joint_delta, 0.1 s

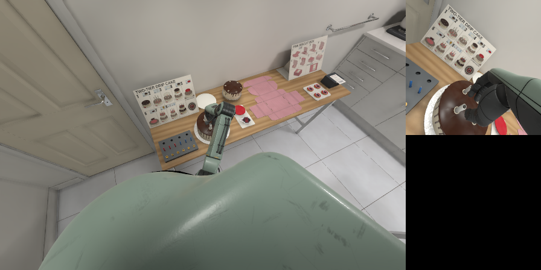R joints 61 18 93 21 -80 -40, 440 -467 984, -2 -5 -100, 94 -34 0, 30, tips 19 32 149, 31 81 150, 8 81 150, -14 48 80. Torso joints 788. Base. Head -44 60. Camera 78 -46 1751, 36 -34 -87, -69 -72 0

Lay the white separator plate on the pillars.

R494499504497496514501t500500500i500501500m500500500r500500500
